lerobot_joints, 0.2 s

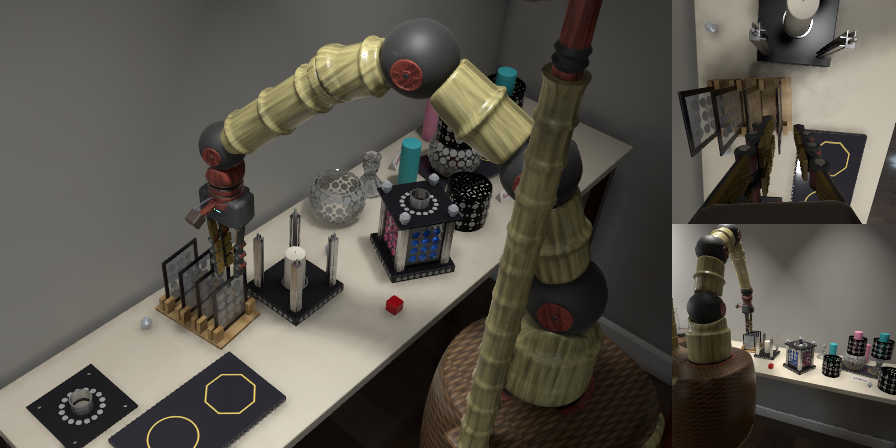R joints -34 21 27 86 -1 46 100, 536 333 943, 0 -2 -100, -91 -41 1, 24. Torso joints 222. Base. Camera -546 820 2056, 63 -42 -65, -52 -85 5
{"j1.pos": -33.7, "j2.pos": 21.3, "j3.pos": 26.9, "j4.pos": 85.7, "j5.pos": -1.2, "j6.pos": 46.5, "j7.pos": 100.2, "grip.pos": 18, "t1.pos": 222.2, "forward.pos": 0.0, "left.pos": 0.0, "turn_left.pos": 0.0}

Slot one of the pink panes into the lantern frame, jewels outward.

{"j1.pos": -33.6, "j2.pos": 21.8, "j3.pos": 26.7, "j4.pos": 86.3, "j5.pos": -0.3, "j6.pos": 44.9, "j7.pos": 99.1, "grip.pos": 18, "t1.pos": 222.2, "forward.pos": 0.2, "left.pos": 0.1, "turn_left.pos": 0.0}
